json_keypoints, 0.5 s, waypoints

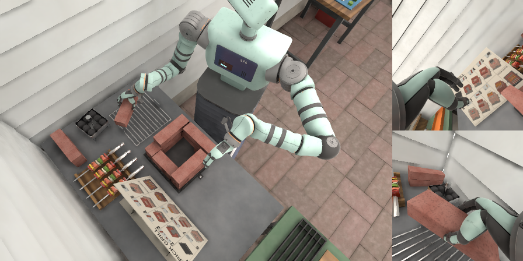R 395 -393 156, 29 8 -95, 28 -96 1, 51, tips 12 9 105, 20 72 105, 5 72 105. L 491 120 355, 36 -9 -93, -90 22 -37, 24, tips 13 -21 105, 20 -57 105, 5 -57 106. Base. Camera 805 186 1295, -39 -17 -91, -52 85 6
{"right": {"points": [359.8, -402.2, 270.3, 385.2, -358.6, 155.8, 405.0, -426.4, 156.2], "thumb": [12.1, 9.1, 104.7], "index": [19.8, 72.2, 105.4], "middle": [4.7, 72.4, 105.0]}, "left": {"points": [448.4, 130.4, 466.6, 471.5, 124.6, 347.0, 510.9, 114.8, 363.1], "thumb": [12.7, -20.9, 104.6], "index": [19.8, -57.3, 105.3], "middle": [5.1, -57.1, 105.6]}, "base": [0.0, 0.0, 0.000]}

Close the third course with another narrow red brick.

{"right": {"points": [439.6, -259.1, 310.9, 442.3, -213.2, 196.6, 484.7, -249.5, 196.6], "thumb": [16.1, 47.0, 93.5], "index": [18.7, 52.0, 102.5], "middle": [4.4, 52.0, 100.0]}, "left": {"points": [450.9, 140.2, 474.4, 481.2, 134.5, 356.4, 520.1, 128.0, 374.8], "thumb": [12.6, -20.8, 104.6], "index": [19.8, -57.0, 105.8], "middle": [5.0, -57.3, 105.7]}, "base": [0.2, 0.2, 0.000]}
